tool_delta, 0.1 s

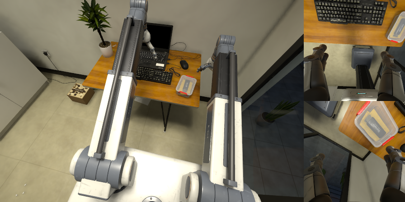R 341 608 561, 1 100 0, -40 0 92, 126, tips 0 -82 141, 12 81 142, -12 81 142. L -53 488 635, 0 100 0, 97 0 -22, 126, tips 0 75 145, 12 -74 147, -12 -74 147. Camera 791, 0 84 55, 100 0 0

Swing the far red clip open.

R510517512500500518500t500497498i500503499m500503499 L500500500500500500500
